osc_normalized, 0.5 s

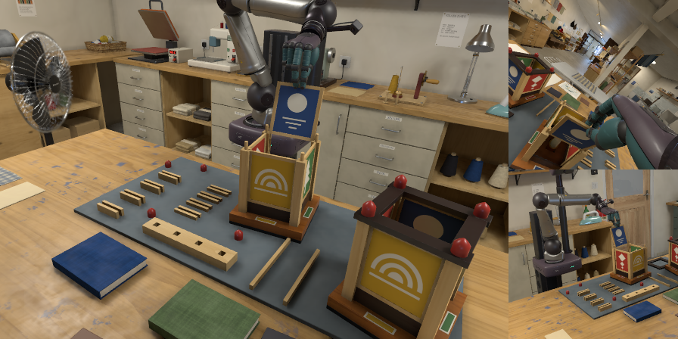R 410 292 324, 36 5 -93, 93 6 37, 0, tips 14 40 124, 23 52 125, 6 54 125, -10 43 56, -22 42 51. Base. Camera 1188 608 493, -79 -44 -44, -50 86 5

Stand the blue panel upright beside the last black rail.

[0.196, 0.021, -0.008, -0.047, 0.364, 0.001, 0.99, 0.000, 0.000, 0.000, 0.000, 0.000, 0.000, 0.000, 0.000, 0.000, 0.000, 0.000, 0.000, 0.000, 0.000, 0.000, 0.000, 0.000, 0.000]
